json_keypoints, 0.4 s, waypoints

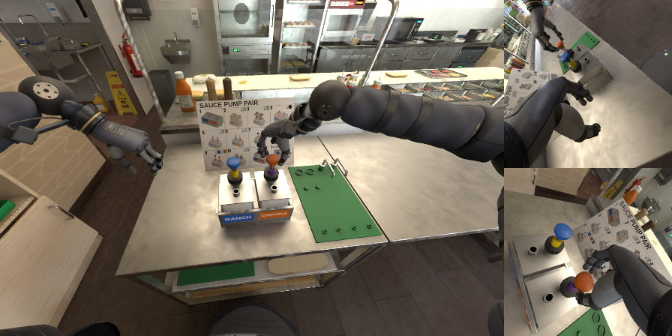R 515 -36 230, 0 0 -100, 65 76 0, 44, tips 15 17 124, 24 76 126, 6 76 125, -10 41 61, -21 39 56. L 441 322 232, -1 0 -100, -10 100 0, 44, tips 15 -17 124, 23 -76 126, 6 -77 125, -10 -40 66, -21 -39 59. Base. Camera 132 5 562, 71 4 -71, 6 -100 0
{"right": {"points": [515.3, -35.9, 349.8, 494.2, -60.1, 229.9, 535.3, -11.5, 229.8], "thumb": [14.7, 16.9, 124.5], "index": [24.2, 75.6, 125.7], "middle": [5.7, 75.5, 125.2], "ring": [-10.0, 41.2, 60.8], "little": [-21.4, 39.2, 55.6]}, "left": {"points": [441.9, 321.8, 351.8, 437.7, 354.0, 232.0, 443.9, 290.2, 231.7], "thumb": [15.0, -17.3, 124.4], "index": [23.4, -76.3, 125.7], "middle": [5.8, -76.7, 125.4], "ring": [-10.0, -40.0, 65.9], "little": [-21.2, -38.8, 59.5]}, "base": [0.0, 0.0, 0.000]}

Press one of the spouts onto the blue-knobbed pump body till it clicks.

{"right": {"points": [515.0, -35.8, 383.6, 493.9, -60.0, 263.6, 535.1, -11.3, 263.5], "thumb": [14.6, 17.5, 124.5], "index": [24.7, 76.0, 125.6], "middle": [5.7, 75.9, 125.2], "ring": [-9.9, 40.8, 65.3], "little": [-20.6, 39.0, 58.9]}, "left": {"points": [441.9, 321.7, 351.8, 437.6, 353.9, 232.0, 443.8, 290.1, 231.7], "thumb": [15.0, -16.7, 124.4], "index": [23.4, -76.4, 125.7], "middle": [5.8, -76.5, 125.4], "ring": [-10.1, -40.2, 65.5], "little": [-21.5, -39.5, 58.7]}}
